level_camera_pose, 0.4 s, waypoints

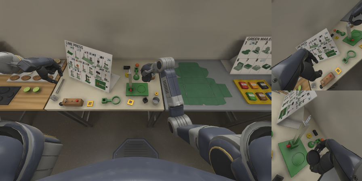R 74 552 459, 0 100 1, -50 -1 86, 51, tips 15 12 125, 24 79 125, 6 77 126, -10 42 56, -22 41 51. L -364 363 299, 0 100 0, -17 0 -98, 15, tips 15 -25 124, 15 -68 125, 7 -43 74, -10 -40 66, -21 -39 60. Base. Head 0 58. Camera 701, 0 85 53, 100 0 0
R518638365500600501450499586051t500500500i500500500m500500500r500500500l500500500 L409591325500600500483500402015t500500500i500500500m500500500r500500500l500500500 B500500500 E500500

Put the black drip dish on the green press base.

R518638365500600501450499586036t501519498i499490499m500492498l501500500 Lt500499500 B471481500
